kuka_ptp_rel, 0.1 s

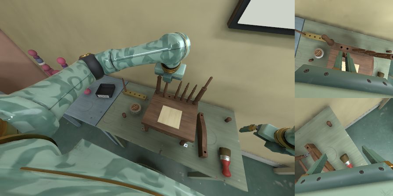R joints 17 61 -17 123 81 -109 -88, 428 -386 192, 32 -12 -94, -37 -93 -1, 110. L joints 83 21 -70 106 102 -129 -59, 515 64 324, 41 2 -91, 1 -100 -2, 11. Torso joints 338. Base. Head 21 52. Camera 136 26 648, 58 22 -79, 36 -93 0

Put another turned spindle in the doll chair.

L: PTP_REL {A1 -0.87, A2 -1.88, A3 1.14, A4 -2.95, A5 -1.76, A6 0.08, A7 -1.96}
L: GRIP(0.0)
